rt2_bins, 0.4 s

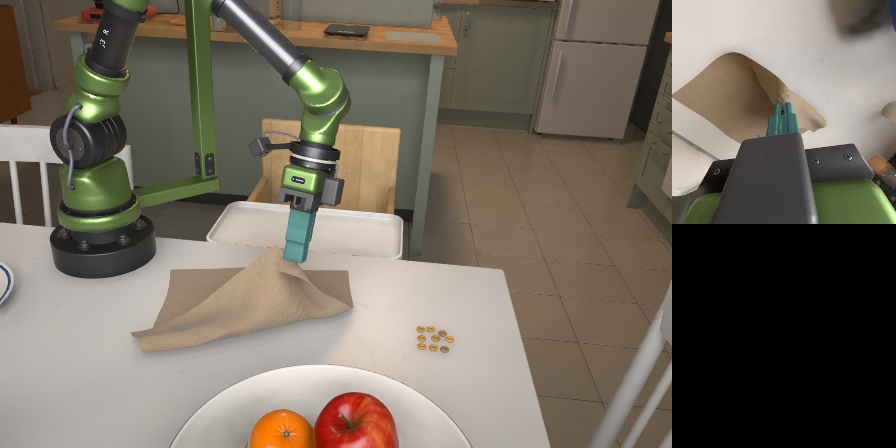R 359 155 121, 10 -27 -96, 54 -79 28, 2. Camera 960 -271 529, -69 57 -44, 62 78 4

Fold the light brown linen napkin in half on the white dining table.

0 104 142 132 112 98 92 247
